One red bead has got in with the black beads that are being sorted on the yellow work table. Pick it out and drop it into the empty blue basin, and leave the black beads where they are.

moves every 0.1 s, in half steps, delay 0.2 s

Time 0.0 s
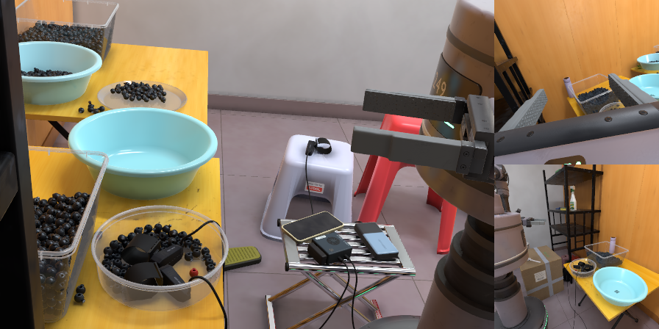C528 R534554383404507528528503596110e598470354

hold
R500504500
R500516500e500514500
R500530500e500528500
R500540500e500540500
R500548500e499550498
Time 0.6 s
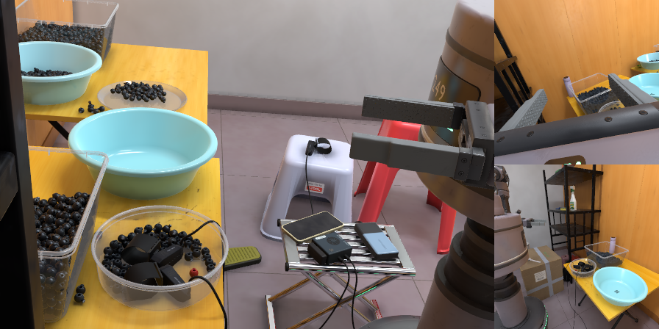C528 R534558383404507528528503596110e598474354

R500548500e499550498
R500542500e500542500
R500542500e500542500
R500542500e500540500
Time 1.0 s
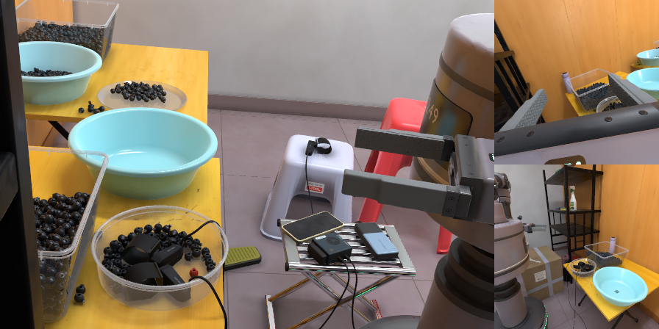C528 R534568383404507528528503596110e598484353

R500542500e500540500
R500540500e500540500
R500538500e500538500
R500536500e500536500
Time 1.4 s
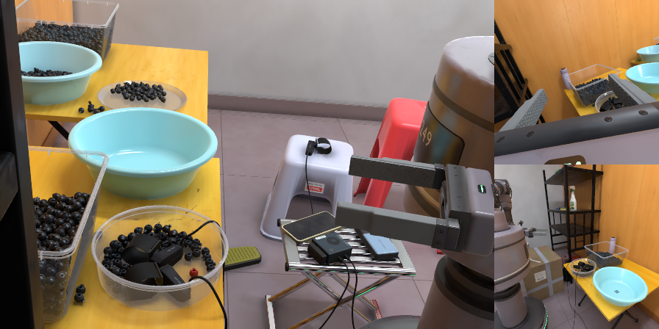C528 R534576383404507528528503596110e598491353

R500534500e500534500
R500528500e501526502
R500514500e500514504
hold
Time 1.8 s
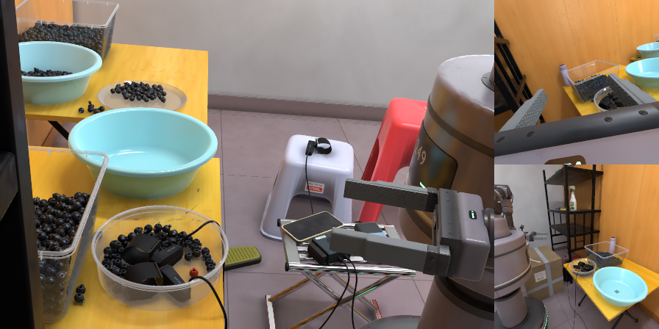C528 R534585383404507528528503596110e598501353

R500500500
hold
hold
R487508517497500492488
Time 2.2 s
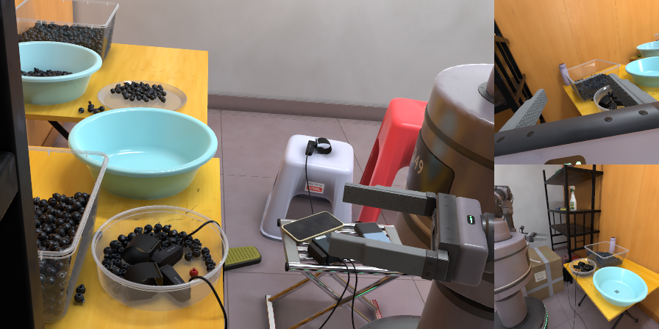C528 R534585383404507528528503596110e598501354

R475516535495500482476
R463522550493502474500
R458528557490502469464
R457536563488502465500
